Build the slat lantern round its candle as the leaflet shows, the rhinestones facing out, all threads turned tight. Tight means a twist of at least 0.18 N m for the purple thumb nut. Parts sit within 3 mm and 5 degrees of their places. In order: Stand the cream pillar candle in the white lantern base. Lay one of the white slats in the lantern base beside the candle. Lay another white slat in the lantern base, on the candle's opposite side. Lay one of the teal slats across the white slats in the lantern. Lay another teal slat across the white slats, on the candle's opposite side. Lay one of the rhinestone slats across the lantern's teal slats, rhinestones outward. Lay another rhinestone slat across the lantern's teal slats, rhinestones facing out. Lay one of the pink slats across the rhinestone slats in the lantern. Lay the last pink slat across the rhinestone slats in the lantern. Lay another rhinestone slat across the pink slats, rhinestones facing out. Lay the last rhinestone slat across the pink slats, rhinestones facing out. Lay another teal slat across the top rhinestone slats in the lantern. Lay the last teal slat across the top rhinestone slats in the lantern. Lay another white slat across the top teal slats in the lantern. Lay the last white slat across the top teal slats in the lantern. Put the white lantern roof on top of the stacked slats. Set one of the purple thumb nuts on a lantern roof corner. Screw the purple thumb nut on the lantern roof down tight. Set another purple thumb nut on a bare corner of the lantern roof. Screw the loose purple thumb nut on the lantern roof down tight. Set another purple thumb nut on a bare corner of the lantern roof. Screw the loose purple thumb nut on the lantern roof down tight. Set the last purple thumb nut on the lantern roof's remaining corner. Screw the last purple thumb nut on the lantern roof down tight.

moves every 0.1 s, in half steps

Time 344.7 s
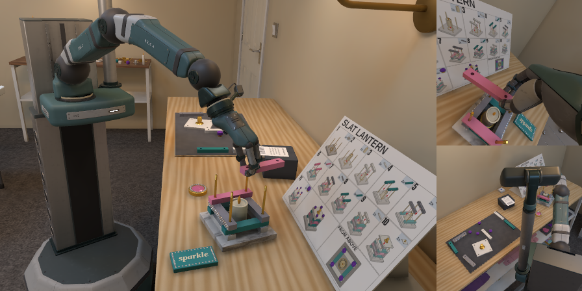C523 R519591431519597512551501414016t515532624i521564625m504563625e428521506

R453506430500512500500
R466518453500508500500
R480526475
R492518489499502498500
R497506495
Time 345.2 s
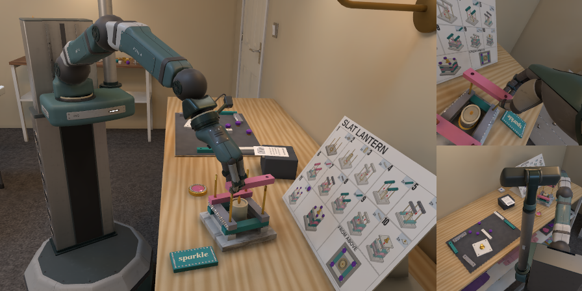C523 R512595420520597510545500411016t515532624i521564625m504563625e426525501

R497500500500500500500
hold
hold
R500502500
R500502500503502500500
